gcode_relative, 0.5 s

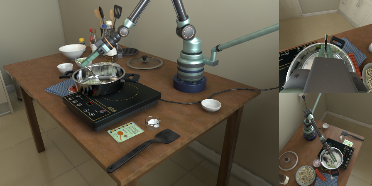R 479 -239 188, 73 -37 -57, -45 -89 0, 7. Camera 948 721 556, -57 -69 -45, -76 65 -3

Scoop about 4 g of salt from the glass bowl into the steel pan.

G91 G1 X-13.3 Y6.8 Z5.7 A-4.9 B-9.9 C0.5 S0.0
